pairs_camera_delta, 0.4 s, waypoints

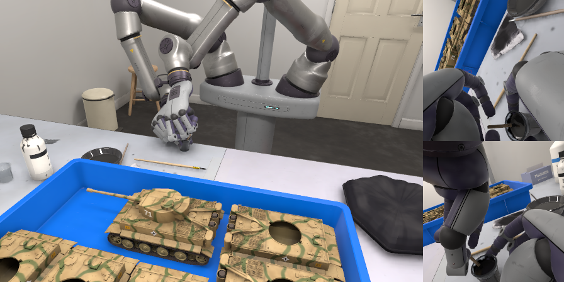R -84 2 798, 56 78 -27, -66 22 -72, 8, tips 16 27 136, 24 71 138, 5 32 85, -11 29 75. L -55 -6 768, 43 82 36, 29 -51 81, 2, tips 17 -34 113, 25 -68 114, 5 -36 99, -11 -30 88. Camera 412, 3 -88 -48

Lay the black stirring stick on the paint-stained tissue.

R: grip=-8 thumb thumb_x=+0 thumb_y=+3 thumb_z=-1 index index_x=-1 index_y=-3 index_z=-1 middle middle_x=+0 middle_y=+0 middle_z=+0 ring ring_x=+0 ring_y=+0 ring_z=+0 | L: position x=+3 y=+6 z=+4 rotation rx=+0.1 ry=+0.0 rz=-0.1 grip=+1 thumb thumb_x=+0 thumb_y=+0 thumb_z=+0 index index_x=+0 index_y=+0 index_z=+0 middle middle_x=+0 middle_y=-1 middle_z=+0 ring ring_x=+0 ring_y=+0 ring_z=+0
